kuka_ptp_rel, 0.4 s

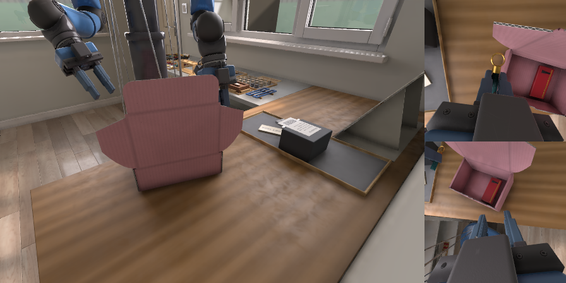R joints 10 -25 124 31 -76 -45, 380 -158 979, 46 42 -78, 57 -81 -10, 34. L joints -13 -4 101 -8 -78 20, 484 148 916, 36 5 -93, 10 -99 -1, 15. Torso joints 820. Base. Camera 995 -58 1158, -80 28 -53, 33 95 0

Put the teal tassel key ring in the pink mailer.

L: PTP_REL {A1 -14.10, A2 3.95, A3 -7.17, A4 -3.47, A5 1.48, A6 11.68}
L: GRIP(10.0)
